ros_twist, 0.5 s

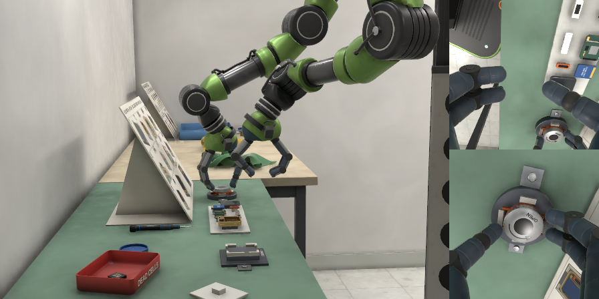R 459 -25 40, 0 1 -100, 77 64 1, 46, tips 0 -32 146, 12 31 146, -12 31 147. L 308 106 90, 0 0 -100, 92 40 -1, 35, tips 0 26 129, 12 -25 131, -12 -26 131. Base. Camera -64 1394 356, 34 -93 -15, -94 -34 -2

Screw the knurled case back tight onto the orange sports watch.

right_twist: {linear: {x: -0.001, y: 0.000, z: -0.001}, angular: {x: 0.00, y: 0.00, z: 2.08}}
right_gripper: {position: 0.046}
right_thumb: {thumb_x: 0.000, thumb_y: 0.000, thumb_z: 0.000}
right_index: {index_x: 0.000, index_y: 0.000, index_z: 0.000}
right_middle: {middle_x: 0.000, middle_y: 0.000, middle_z: 0.000}
left_twist: {linear: {x: 0.000, y: 0.000, z: 0.000}, angular: {x: 0.00, y: 0.00, z: 0.00}}
left_gripper: {position: 0.035}
left_thumb: {thumb_x: 0.000, thumb_y: 0.000, thumb_z: 0.000}
left_index: {index_x: 0.000, index_y: 0.000, index_z: 0.000}
left_middle: {middle_x: 0.000, middle_y: 0.000, middle_z: 0.000}
cmd_vel: {linear: {x: 0.000, y: 0.000}, angular: {z: 0.000}}
